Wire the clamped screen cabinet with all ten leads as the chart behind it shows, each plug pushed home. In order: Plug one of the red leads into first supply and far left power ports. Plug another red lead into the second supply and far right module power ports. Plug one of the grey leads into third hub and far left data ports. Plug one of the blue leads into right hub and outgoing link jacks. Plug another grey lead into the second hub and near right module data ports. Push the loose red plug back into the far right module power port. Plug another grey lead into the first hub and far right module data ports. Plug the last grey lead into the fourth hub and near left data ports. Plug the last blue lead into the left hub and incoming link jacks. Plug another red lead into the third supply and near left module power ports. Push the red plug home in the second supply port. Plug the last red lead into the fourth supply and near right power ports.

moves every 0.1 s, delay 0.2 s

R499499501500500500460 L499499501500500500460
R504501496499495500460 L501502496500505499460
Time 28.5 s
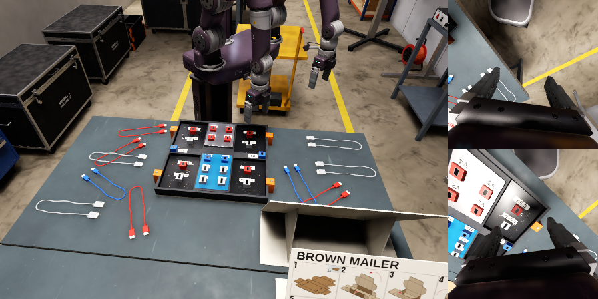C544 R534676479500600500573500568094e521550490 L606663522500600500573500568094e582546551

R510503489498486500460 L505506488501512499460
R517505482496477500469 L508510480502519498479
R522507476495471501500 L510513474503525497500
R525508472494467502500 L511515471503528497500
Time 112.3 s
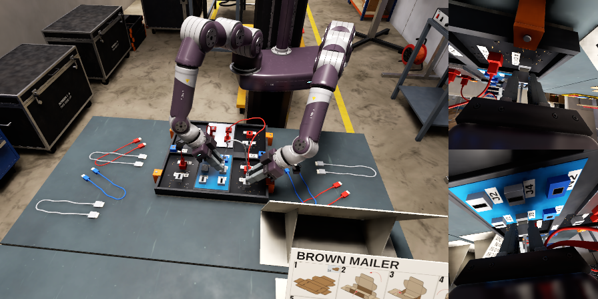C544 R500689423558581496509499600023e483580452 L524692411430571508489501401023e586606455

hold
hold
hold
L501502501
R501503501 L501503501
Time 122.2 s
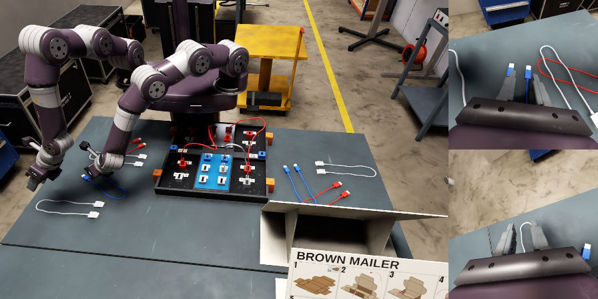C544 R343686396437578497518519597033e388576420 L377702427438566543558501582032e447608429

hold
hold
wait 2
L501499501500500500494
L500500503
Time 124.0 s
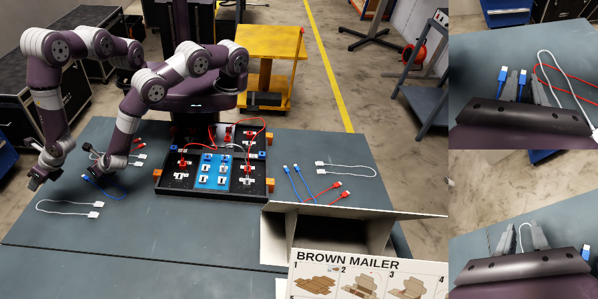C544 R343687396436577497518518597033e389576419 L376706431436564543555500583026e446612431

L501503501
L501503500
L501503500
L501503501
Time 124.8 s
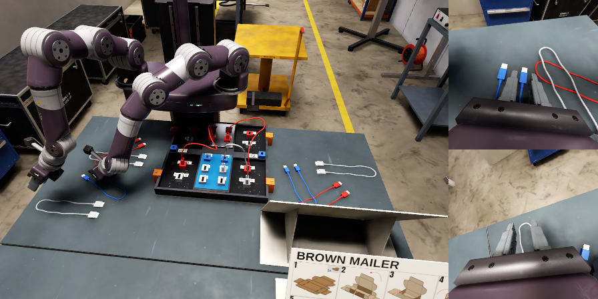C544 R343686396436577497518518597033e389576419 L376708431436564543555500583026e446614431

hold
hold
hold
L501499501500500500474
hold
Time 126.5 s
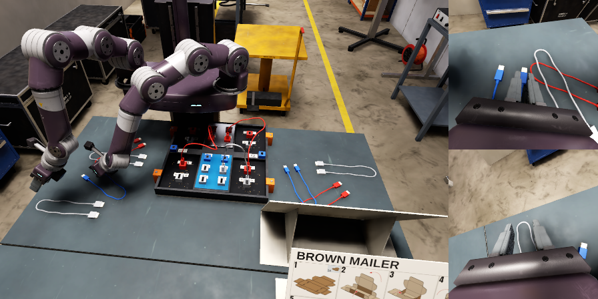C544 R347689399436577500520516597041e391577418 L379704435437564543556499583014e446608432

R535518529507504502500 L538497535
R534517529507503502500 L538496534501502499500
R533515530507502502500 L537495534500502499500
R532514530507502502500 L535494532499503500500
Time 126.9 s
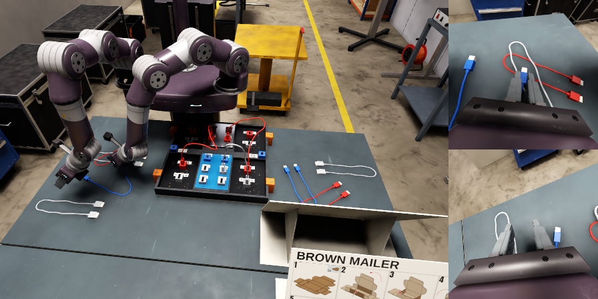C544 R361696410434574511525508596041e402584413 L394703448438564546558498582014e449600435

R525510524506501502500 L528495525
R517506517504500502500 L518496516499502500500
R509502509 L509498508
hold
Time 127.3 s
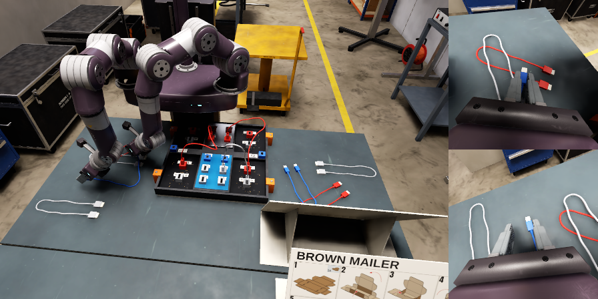C544 R372701421432571518526501596041e412590411 L406701458439565546560499580014e451595438

hold
hold
hold
hold
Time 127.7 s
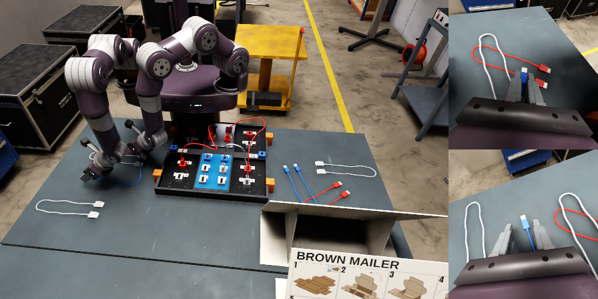C544 R372701421432571518526500596041e413591411 L407701459440565547561499580014e451594438

R499500502500497500500
R497502502500495500500
R497502503500494500500
R497501503500494500500
R497501503500494500500
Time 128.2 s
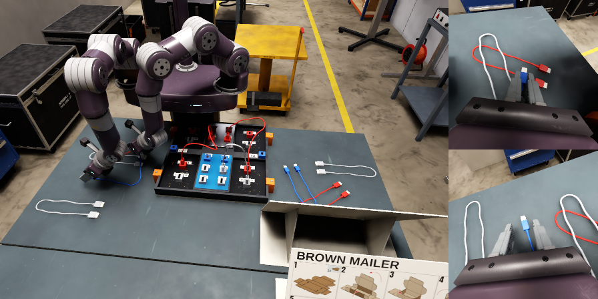C544 R371702422431571515522500598041e412592411 L407701459440565547561499580014e451594438

R497502503500494500500
R497502502500494501500
R499503502
R501504501500499500500
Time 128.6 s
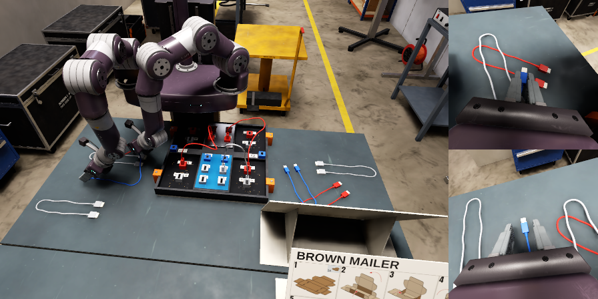C544 R369703423430571509513500599041e411593411 L407701459440565547561499580014e451594438

R501504501
R501504501
R501504501
R501503501
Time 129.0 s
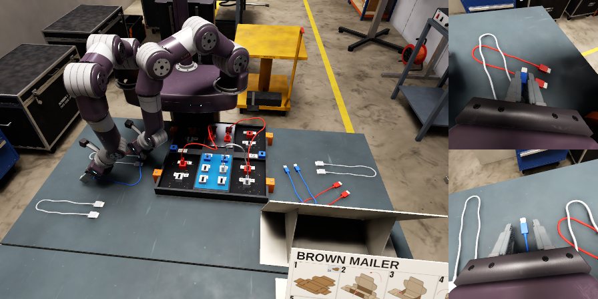C544 R369705423430571508511499599041e410595411 L407701459440565547561499580014e451594438

R501503501
R501503501
R501503500
R501499501
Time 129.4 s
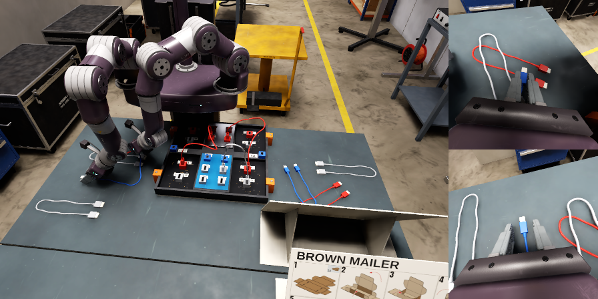C544 R369707423430571508511499599041e411597410 L407701459440565547561499580014e451594438

hold
R500499500
hold
hold
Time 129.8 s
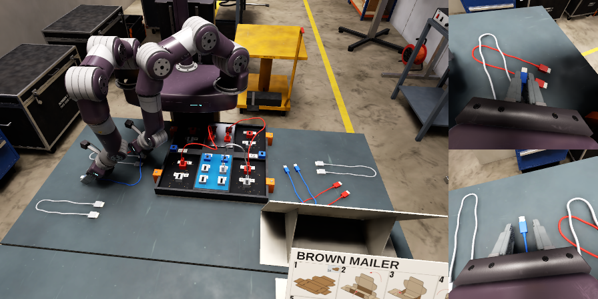C544 R369707423430571508511499599041e411597410 L407701459440565547561499580014e451594438

hold
R501499501500500500460
hold
hold
hold
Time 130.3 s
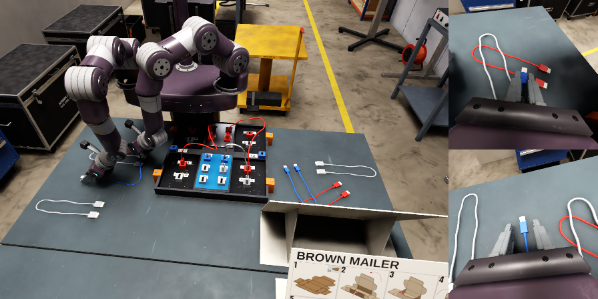C544 R369707423430571508511499599016e410597410 L407701459440565547561499580014e451594438

hold
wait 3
R501491501
R501482500499500500500 L501497500
R502474496498501497500 L503484497499504501500
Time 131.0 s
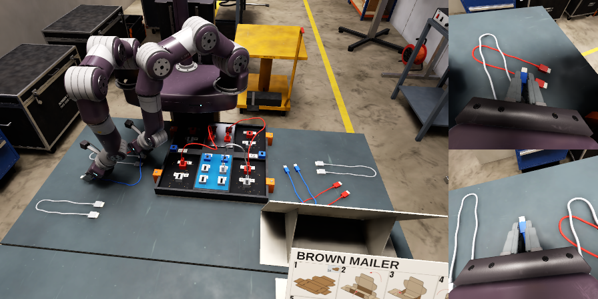C544 R369706423430571508511499599014e410596411 L407701459440565547561499580014e451594438

R504467492496502494500 L506469493498508501500
R505457488493502491500 L510454487496511501500
R507449486491502489500 L514445483494514501500
R510447488490501488500 L518442481492516500500
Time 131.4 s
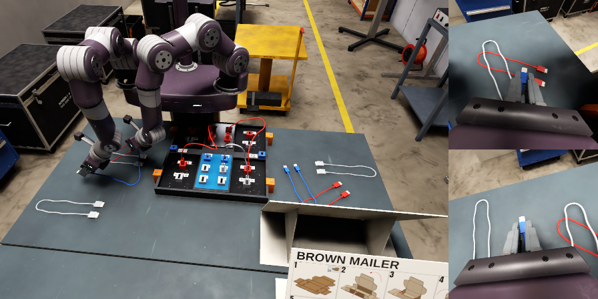C544 R371692419436577504513505599014e408578416 L409689455443565550568503574014e455583437

R513452492490500488500 L521444479489516499500
R518464499492499486500 L529450476485516497500
R524475505494498484500 L538455474482517495500
R530487508497498482500 L546465472480516492500
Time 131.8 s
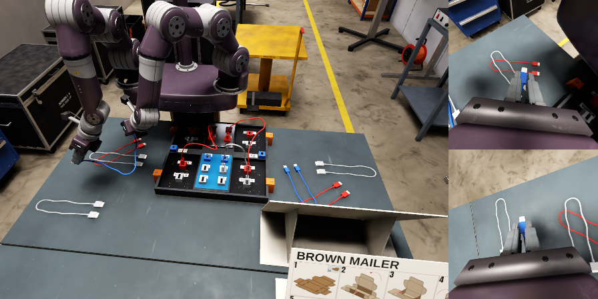C544 R376673416452587493515516598014e406554433 L417666446455574549582513555014e468561440

R533495507498499480500 L551471469478515490500
R534498504497500480500 L552474464476514490500
R533498502497500480500 L550475463475513491500
R529497500497501483500 L542478467477511492500
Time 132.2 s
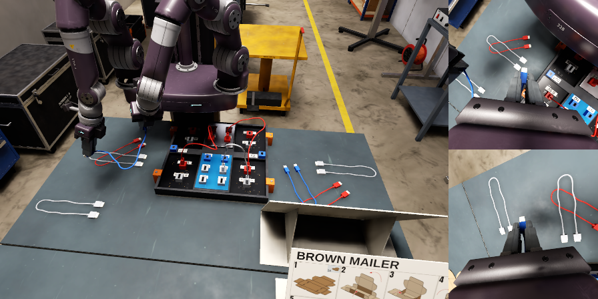C544 R389669418477596488518516597014e406546443 L437652432472591531593518531014e482546448

R522497499498501487500 L531481474481508493500
R512498499499500492500 L517488485489505495500
L506496495496502498500
R501500500
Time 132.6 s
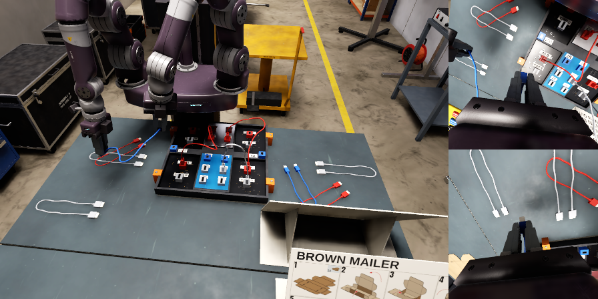C544 R398668418495599485522515596014e405544446 L451645421483598510598516515014e490539456

hold
R501499501
B499500500
L501499501 B492503500
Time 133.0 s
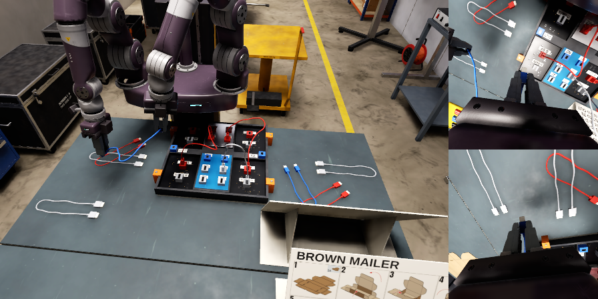C544 R398668418496599485522515596014e405544445 L451645420483598509598515515014e490539456

B479508500
B464513500
B454517500
B448520500
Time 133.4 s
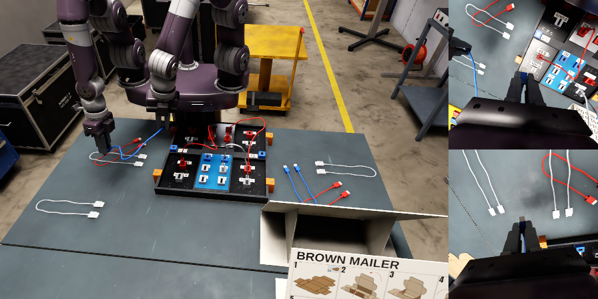C544 R401669425496599486522515596014e409544454 L454645427483598510598515515014e495539464

B449519499
R500502498500500500500 B455517499
B466513500
R498501496 B480508500
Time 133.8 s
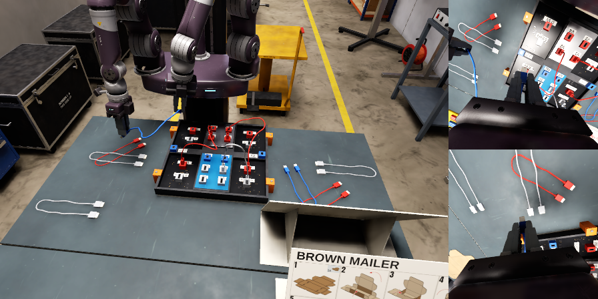C544 R412668447495599485522516596014e418544474 L464644450483598509598516514014e504539484

hold
hold
hold
hold
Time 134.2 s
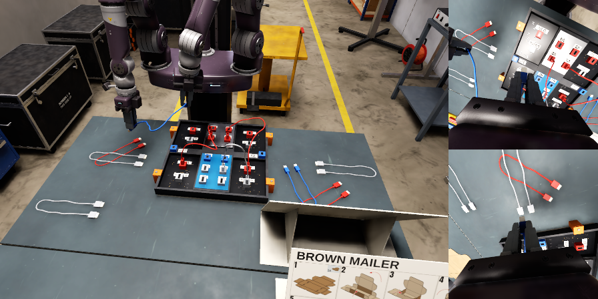C544 R414668451495599485522516596014e421544479 L467645454483598509598516514014e506539489

hold
hold
hold
hold
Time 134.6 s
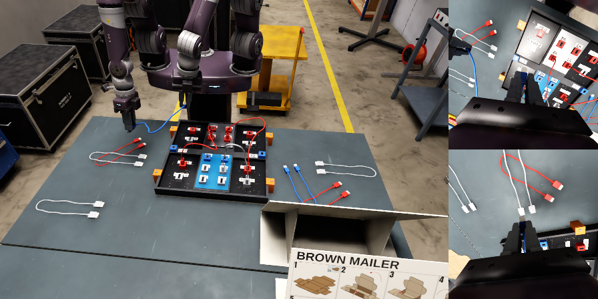C544 R414668451496599485522516596014e421544479 L466644454483598509598516514014e506539489

R508497498499501495500 L514499489494503498500
R518494497498501490500 L529497478487506495500
R527490495496501486500 L545498470482508492500
R532486493494502482500e500497514 L555500465479512490500e509496506
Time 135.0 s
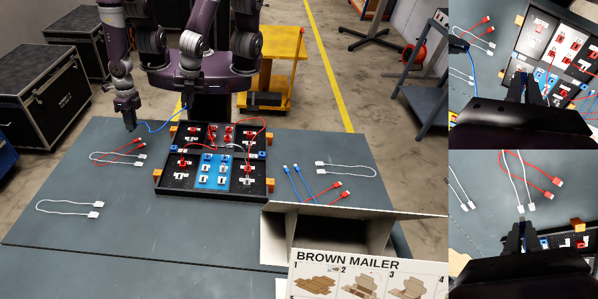C544 R417667450502599484524515596014e421543479 L472644449486599502599514509014e508538490

R534482490493502480500e499499510 L557505467479517488500e514498506
R532479489494501479500 L551509472479521488500
R526480490494500481500 L535510476480526491500
R519483492495499483500 L519509480483531494500
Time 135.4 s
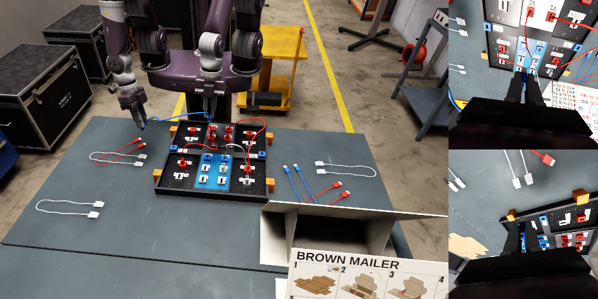C544 R431660446527593476531516594014e420541484 L494646435496597475599499483014e514538492

R514487494495498485500 L509508485485533497500
R513489494495498485500e492507502 L505507488486533500500
R512491493496497486500 L502506492487533503500
R512492494496495488500 L498505497490533505500
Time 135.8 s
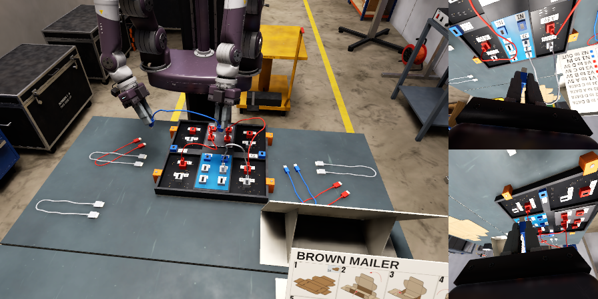C544 R438655443548582470533515593014e418542485 L499651428483589458580487441014e517538486

R511496494496494490500 L495505500492534506500
R510505496496494491500 L494509501495534506500
R510522501500492493500 L492523505499534505500
R511538508504490496500 L490539510503533504500
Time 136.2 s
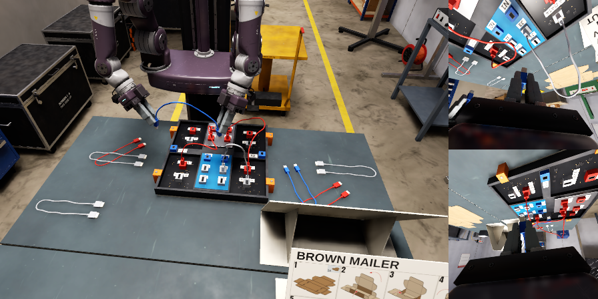C544 R442654440563572470528515595014e414547480 L497654427456582463544483412014e523542475

R512549515507490497500 L485551516507528505500
R512552520508491498500 L482554520510522505500
R510546521507493500500 L483547519508517505500
R507535518505495501500 L487535515505512504500
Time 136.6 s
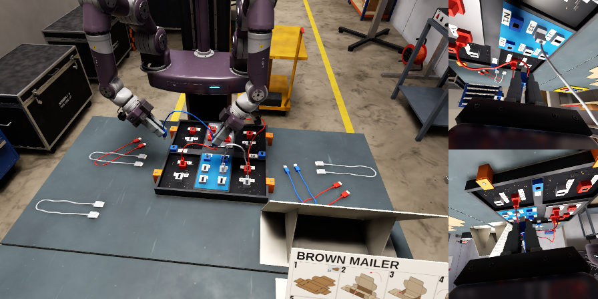C544 R448673445570570487514505599014e409564463 L491674433439579493504494400014e526559453

R504520512502497500500 L493520510503507502500
R503509507501498500500 L497510505
R501503503 L499503503500501500500
hold
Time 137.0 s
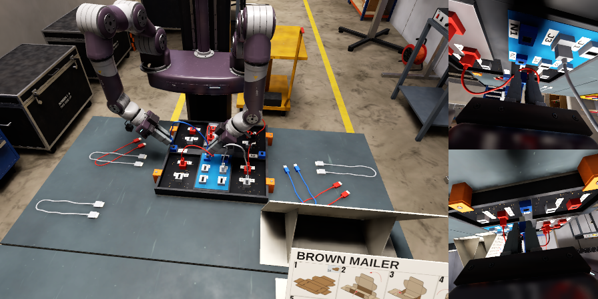C544 R450684450571570494509500600014e409573457 L487684437436577505492500400014e525570445

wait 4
L500500501
L499500500
hold
hold
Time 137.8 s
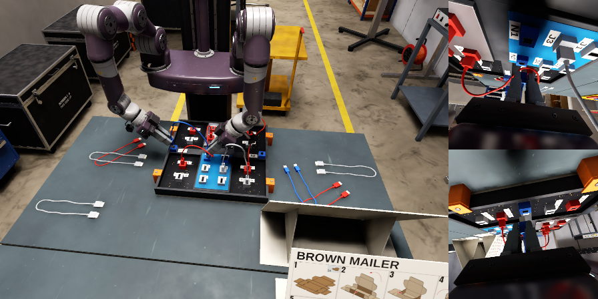C544 R450684450571571494508500600014e409574457 L487684437436577505491500400014e524571444

hold
R500500502 L500500502
R500501504 L499502504501501500500
R500502506 L499503505501501501500
R500503506501501500500 L499503504501501501500
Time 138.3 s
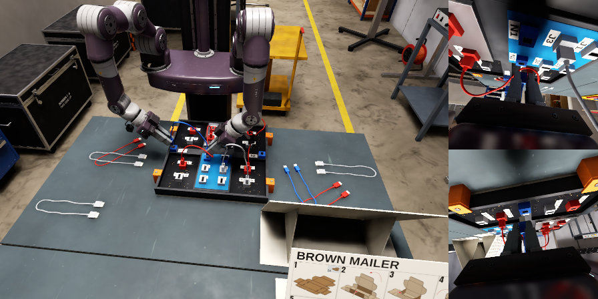C544 R450684451571571494508500600014e409574457 L486685438436577506491500400014e524571444

R501503506 L499503504
R501503504 L499503503500501500500
R500503502 L500504502
R500503501 L500503501
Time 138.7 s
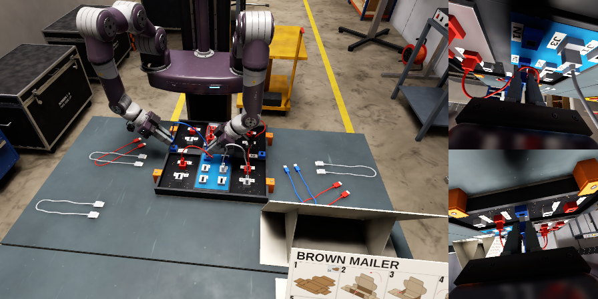C544 R450686453571571494509499600014e408575456 L486687439436576508490501401014e524573443

R500503501 L500503500
R500503501 L500503501
R500504501 L500504501
hold
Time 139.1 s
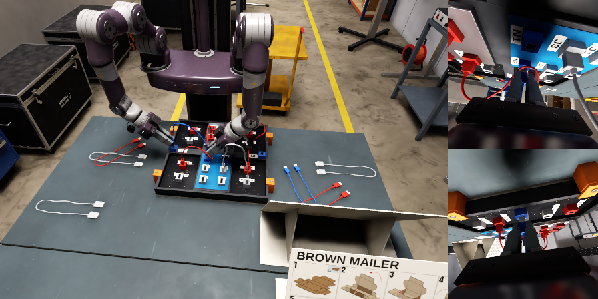C544 R450687453571570494509499600014e408577456 L486688439436576508489501401014e524574442

hold
hold
hold
hold
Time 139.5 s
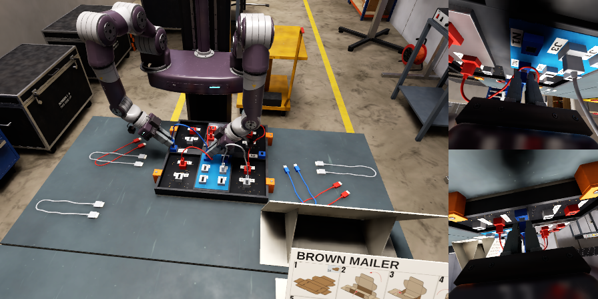C544 R450688453571570494509499600014e408578455 L486689439436576508489501401014e524575442

hold
R499501502 L500501501
R499503502 L500503501
R499506502 L500505501
R499506502 L499506501
R499507502 L499507501
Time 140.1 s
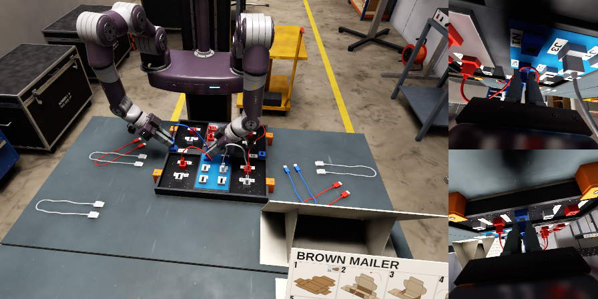C544 R450688453571570493510500600014e408579455 L486689439435576508489501401014e524576441

R499508502 L499509500
R499508502 L499507500
hold
hold
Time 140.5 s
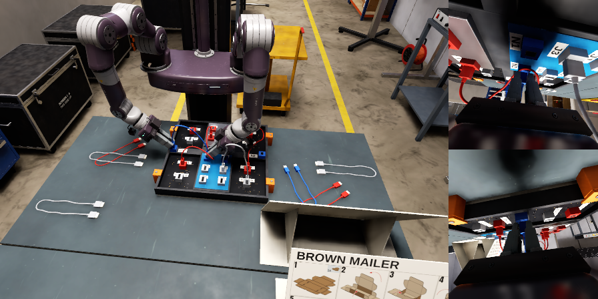C544 R450690453572569493510500600014e407581454 L486691439434575508489501401014e525578441

hold
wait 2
R500502501501500501500 L500503501500500499500
R500499501500500501500 L500500502500500500500
R500499501500500501500 L500499502
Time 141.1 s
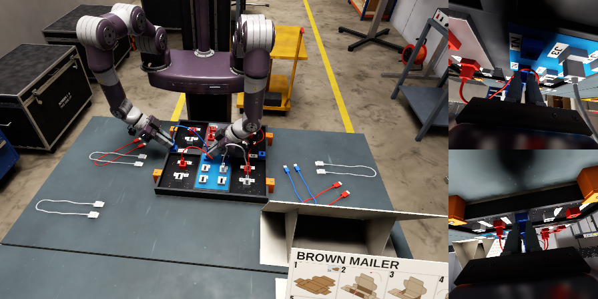C544 R450690453572569493510500600014e407581455 L486691439434575508489501401014e525578441

R500499501500500500513 L500499502500500500513
L500499502500500500500
hold
L500499501
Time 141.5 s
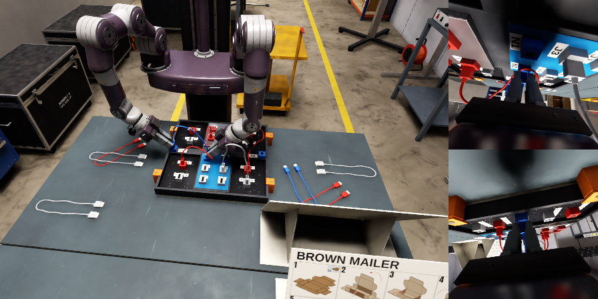C544 R450690453572569493510499600027e407581455 L486691439434575508489501401026e525577441

R500498501 L501498501
R496493502 L505493500
R491488502 L509488500
R487483503 L512482500
